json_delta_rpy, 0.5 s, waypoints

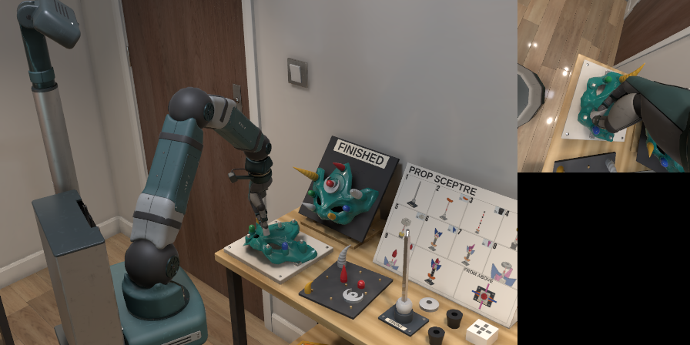R 460 273 912, -3 -54 -84, 19 82 -54, 2, tips 16 34 124, 16 59 125, 6 44 68. Base. Camera -229 -1191 1906, 38 81 -46, 89 -45 -6

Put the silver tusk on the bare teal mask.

{"arm": {"position": {"x": -27.6, "y": 60.4, "z": -2.3}, "rotation": {"roll": -1.1, "pitch": -2.3, "yaw": 25.9}, "grip": 0.00, "thumb": {"thumb_x": -0.5, "thumb_y": 2.7, "thumb_z": -0.5}, "index": {"index_x": 0.3, "index_y": -2.7, "index_z": -0.9}, "middle": {"middle_x": -0.1, "middle_y": -0.1, "middle_z": 0.6}}, "base": {"forward": -0.2, "left": 0.0, "turn_left": 0.0}}
